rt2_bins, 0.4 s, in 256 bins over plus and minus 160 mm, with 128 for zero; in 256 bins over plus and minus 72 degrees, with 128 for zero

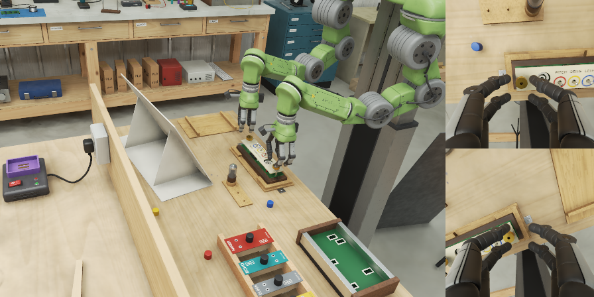R 444 -112 104, 0 0 -100, -36 -93 0, 30, tips 18 -23 147, 18 23 147, -18 23 146, -18 -23 147. L 435 115 98, 0 0 -100, -7 -100 0, 30, tips 18 23 147, 18 -23 147, -18 -23 147, -18 23 147. Base. Camera 1110 1011 837, -38 -75 -54, -91 41 8

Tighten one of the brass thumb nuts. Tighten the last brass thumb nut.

0 124 149 126 128 128 196 194 128 128 128 128 128 128 128 128 128 128 128 128 128 128 128 128 128 128 195 128 128 128 128 128 128 128 128 128 128 128 128 128 128 128
